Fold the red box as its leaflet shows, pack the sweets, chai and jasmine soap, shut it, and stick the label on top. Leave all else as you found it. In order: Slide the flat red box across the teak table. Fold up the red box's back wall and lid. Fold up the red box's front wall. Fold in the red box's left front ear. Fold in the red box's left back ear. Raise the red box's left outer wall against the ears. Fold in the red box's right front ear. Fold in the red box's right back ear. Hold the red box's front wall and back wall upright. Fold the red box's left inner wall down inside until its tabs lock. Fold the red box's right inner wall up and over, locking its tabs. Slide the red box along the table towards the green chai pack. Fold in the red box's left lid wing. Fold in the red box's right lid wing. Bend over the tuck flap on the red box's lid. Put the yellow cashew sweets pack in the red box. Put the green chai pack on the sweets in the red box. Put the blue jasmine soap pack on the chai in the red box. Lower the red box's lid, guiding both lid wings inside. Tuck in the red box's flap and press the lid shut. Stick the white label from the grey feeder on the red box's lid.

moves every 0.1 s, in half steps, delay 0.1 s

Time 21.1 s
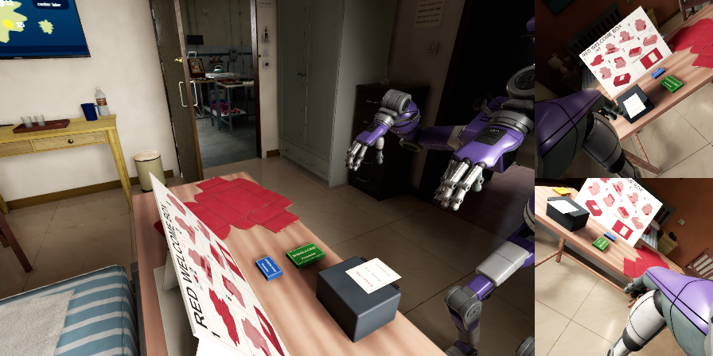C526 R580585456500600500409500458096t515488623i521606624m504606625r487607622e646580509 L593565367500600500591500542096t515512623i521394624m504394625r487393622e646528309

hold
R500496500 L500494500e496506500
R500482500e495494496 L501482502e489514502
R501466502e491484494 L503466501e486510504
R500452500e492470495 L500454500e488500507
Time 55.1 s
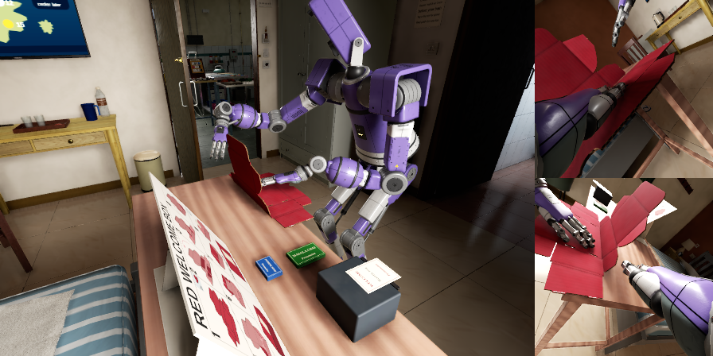C526 R447606536496600494499494400030t555604575i526644597m504653602r482646597e508579594 L501633488462592489592539502029t555396574i527356596m504347602r482355597e614611476

Lt503502501i500507507
Lt502502501i500506506
R499500498 Lt501501501
hold
Rt501500500i500499501 Lt503502501i500505506
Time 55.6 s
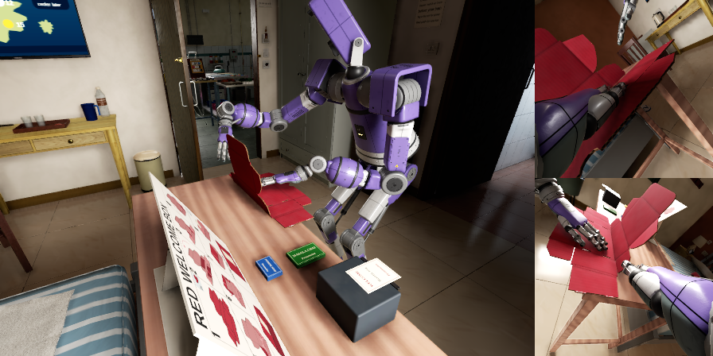C526 R451606539500600497501497400030t555604575i526644597m504653602r482646597e510579596 L501633488462592489592538502030t556396574i527356596m504347602r482355597e614611476

Rt513491505i499494506m500497503r500499500
Rt523465522i497487514m500486512r501495506 Lt501501502i499506507
Rt511435539i496472522m500470519r503485514 Lt500500502i499507508
Rt474415544i496470520m500465518r504471520 Lt501501501
Rt445420527i497477512m500469510r504473516
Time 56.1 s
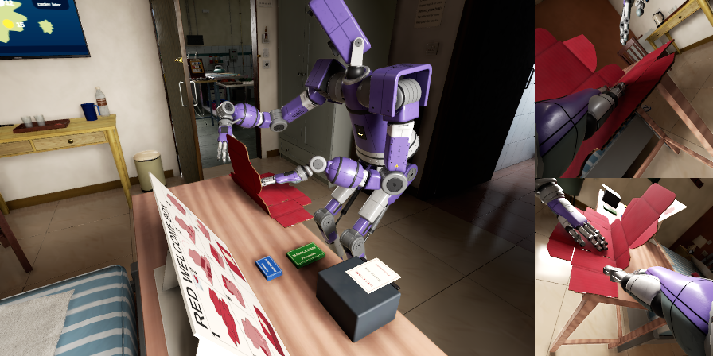C526 R451606539500600497501497400048t577570597i524629612m504637615r484639604e510579596 L501633488462592489592538502029t555396574i527356596m504347602r482355597e614611476

Rt452449509i499491504r502482509
Rt474474498r501489504 Lt501501501
Li500508508
R506500491500498500500t492496499 L502512499t500501502
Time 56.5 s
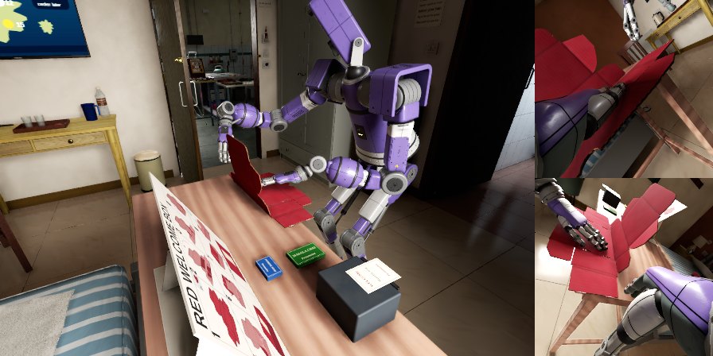C526 R451606539500600497501497400096t523492624i521605624m504607625r487610621e510579596 L501633488462592489592539502030t555396574i527356596m504347602r482355597e614611476

R532498464502486499500 L502492499e482500483
R558496435502476499500 L506472499498502489500t500501501
R572492419503472501500 L533466493500506493500t501500499m501504504
R577492416503472501500 L566470489503508498500t501499499i499503503m500499499
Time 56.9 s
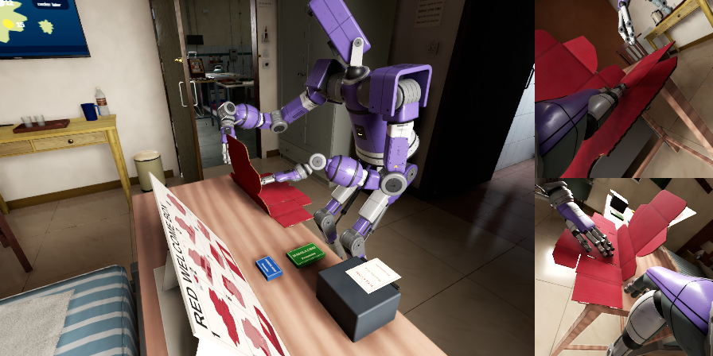C526 R456606533500600498509497400096t515488623i521606624m504606625r487607622e510581594 L501631488464593489593536502026t555397576i527361601m505351607r482355597e612611474

R572494415503474501500 L595486486504510500500i500495496m499495495
R564500413502476499500 L604498485506512501500i500493494m499495495
R556504408502480499500 L608504484506514501500i500495494
R549510405502486499500 L608506484507514503500i500497496
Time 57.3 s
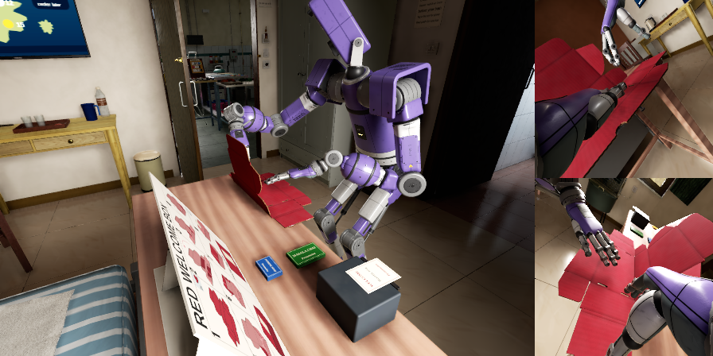C526 R471605515500600500528500404096t515488623i521606624m504606625r487607622e509584585 L519627486464593494593536496028t556396575i527358599m505348603r482355597e628608466

R543514400500490500500 L610506483507514503500i500498498
R538518398500492500500 L608508484506514501500
R532520407501494502500 L596514484506512501500
R527528419501496502500 L585530485507512503500i500498498
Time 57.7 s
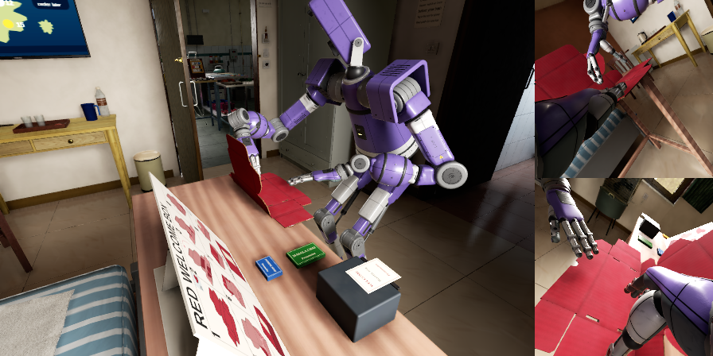C526 R480608495500600501536501407096t515488623i521606624m504606625r487607622e507586571 L541628483462592501592538488030t556396575i527356597m505347602r482355597e652593453

R518542449500498500500 L554558485505512504500i500499499
R510550475 L528574485503510505500i500499499
R501542494 L510554489
R499526503 L502522496
